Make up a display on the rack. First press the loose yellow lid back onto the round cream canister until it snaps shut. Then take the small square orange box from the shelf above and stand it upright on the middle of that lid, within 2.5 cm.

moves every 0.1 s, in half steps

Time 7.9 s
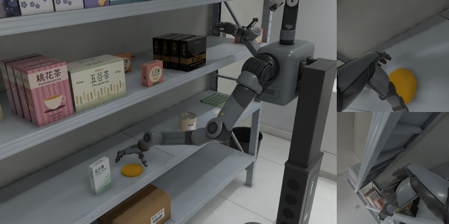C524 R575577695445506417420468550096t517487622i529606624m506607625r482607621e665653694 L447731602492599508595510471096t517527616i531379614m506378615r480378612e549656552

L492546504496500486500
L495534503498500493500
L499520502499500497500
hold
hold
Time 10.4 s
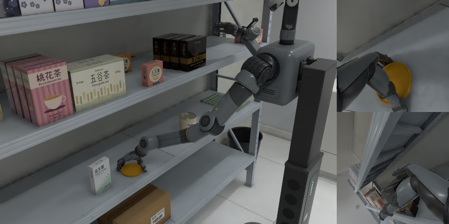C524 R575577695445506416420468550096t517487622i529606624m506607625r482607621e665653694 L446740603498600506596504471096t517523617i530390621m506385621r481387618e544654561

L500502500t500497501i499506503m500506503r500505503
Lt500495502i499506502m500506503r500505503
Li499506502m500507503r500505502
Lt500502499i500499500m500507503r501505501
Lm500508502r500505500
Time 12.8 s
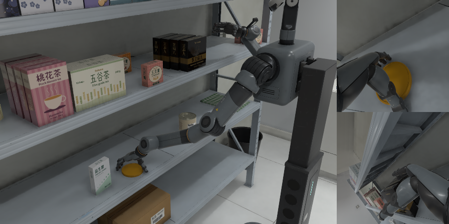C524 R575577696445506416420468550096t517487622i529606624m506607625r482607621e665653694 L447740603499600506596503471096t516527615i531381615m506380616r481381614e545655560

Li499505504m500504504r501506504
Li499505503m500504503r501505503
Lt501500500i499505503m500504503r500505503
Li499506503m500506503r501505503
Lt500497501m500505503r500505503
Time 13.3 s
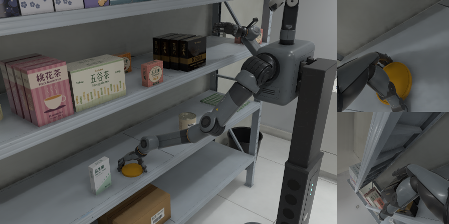C524 R575577696445506416420468550096t517487622i529606624m506607625r482607621e665653694 L447740603498600506596504471096t517524616i530389620m506386621r482390619e545655560

Lt500495502i500504503m500506503r500505502
Li500503502m500506503r500505501
L502504501i499505502m500507503r500505501
Lt500495503m500507502r501506500
Lt500499500i500499500m500507502r501506500
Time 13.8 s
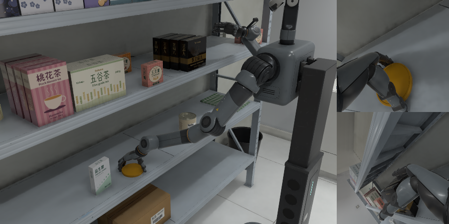C524 R576577695445506416420468550096t517487622i529606624m506607625r482607621e665653694 L446739603497600507596504471096t517520619i529393623m506389623r482397621e545655560

Lt500499500m500507501r500500501
Lr500499501
hold
Lt500498501i500503501m500501500
Lt500493502i500506502m500502500
Lt500488504i499508503m500504501r500501500
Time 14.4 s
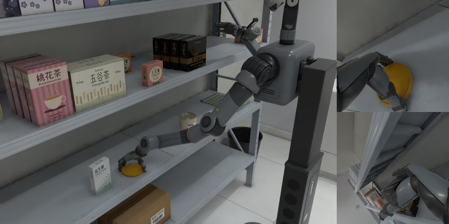C524 R576577696445506416420468550096t517487622i529606624m506607625r482607621e665653694 L447739603498600507596504471096t518518619i529393623m506389622r482395621e545655560

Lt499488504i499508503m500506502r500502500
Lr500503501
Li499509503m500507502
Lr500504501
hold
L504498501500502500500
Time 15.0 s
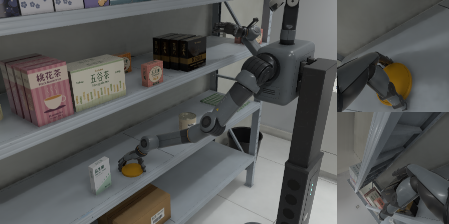C524 R576577696445506416420468550096t517487622i529606624m506607625r482607621e665653694 L447739603498600507596504471096t517517620i529392623m506390623r482395621e545655560

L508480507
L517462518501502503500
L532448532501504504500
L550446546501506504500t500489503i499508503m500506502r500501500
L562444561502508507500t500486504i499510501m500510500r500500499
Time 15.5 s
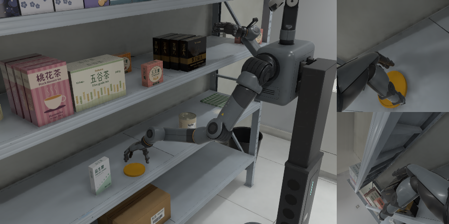C524 R575577695445506416420468550096t517487622i529606624m506607625r482607621e665653694 L455728611495600507594507467089t517505623i528403626m506397625r482398622e551658552

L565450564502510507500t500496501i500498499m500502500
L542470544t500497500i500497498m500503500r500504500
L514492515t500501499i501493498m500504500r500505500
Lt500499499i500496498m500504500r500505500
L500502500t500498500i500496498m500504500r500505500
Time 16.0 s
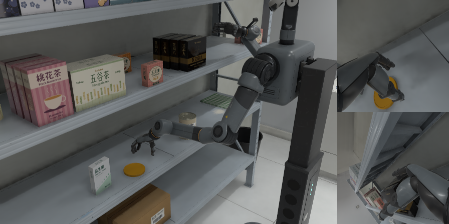C524 R575577696445506416420468550096t517487622i529606624m506607625r482607621e665653694 L462723619493599508593510464079t517500624i528406627m506404625r483403621e557660550

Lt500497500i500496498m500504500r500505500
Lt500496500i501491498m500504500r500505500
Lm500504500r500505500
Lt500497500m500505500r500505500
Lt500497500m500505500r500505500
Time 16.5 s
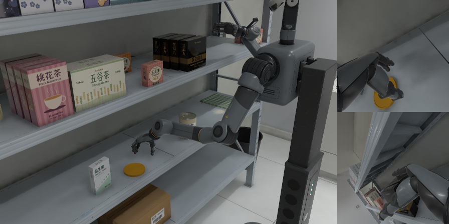C524 R575577696445506416420468550096t517487622i529606624m506607625r482607621e665653694 L462722619493599508593510464074t517495624i529399625m506411625r484411621e557660550

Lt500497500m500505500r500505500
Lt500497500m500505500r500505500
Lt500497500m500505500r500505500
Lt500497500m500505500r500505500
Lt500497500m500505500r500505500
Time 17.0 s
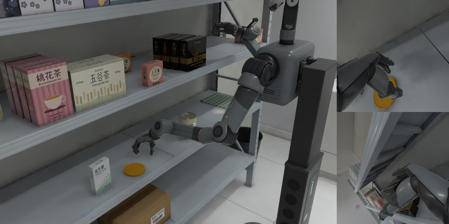C524 R575577696445506416420468550096t517487622i529606624m506607625r482607621e665653694 L462722619493599508593510464066t517491624i529399625m506418625r484419621e557660550

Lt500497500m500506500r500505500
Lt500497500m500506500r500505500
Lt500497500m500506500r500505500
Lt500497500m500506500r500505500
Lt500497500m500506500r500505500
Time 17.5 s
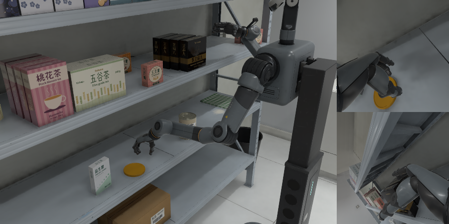C524 R575577696445506416420468550096t517487622i529606624m506607625r482607621e665653694 L462723619493599508593510464057t517487624i529399625m506428625r485427621e557660550

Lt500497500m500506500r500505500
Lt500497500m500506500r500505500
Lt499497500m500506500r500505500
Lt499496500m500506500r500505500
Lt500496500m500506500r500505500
